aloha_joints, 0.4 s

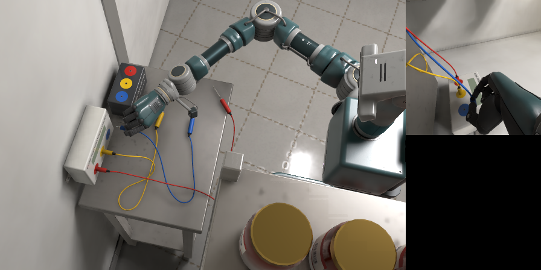R joints 88 34 -94 88 -160 -2 -151, 687 79 124, 74 42 -53, -5 82 57, 2, tips 17 34 106, 19 58 108, 7 45 65, -10 42 57, -22 42 52. Torso joints 600. Base. Camera 392 529 1211, 6 -41 -91, -98 -22 3
[1.534, 0.593, -1.639, 1.538, -2.785, -0.031, -2.639, 0.02, 0.017, 0.034, 0.106, 0.019, 0.058, 0.108, 0.007, 0.045, 0.065, -0.010, 0.042, 0.057, -0.022, 0.042, 0.052, 0.600, 0.000, 0.000, 0.000]

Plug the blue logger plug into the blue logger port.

[1.505, 0.535, -1.645, 1.465, -2.782, -0.049, -2.637, 0.00, 0.017, 0.038, 0.104, 0.019, 0.053, 0.106, 0.007, 0.045, 0.064, -0.010, 0.042, 0.057, -0.022, 0.042, 0.052, 0.600, 0.000, 0.000, 0.000]
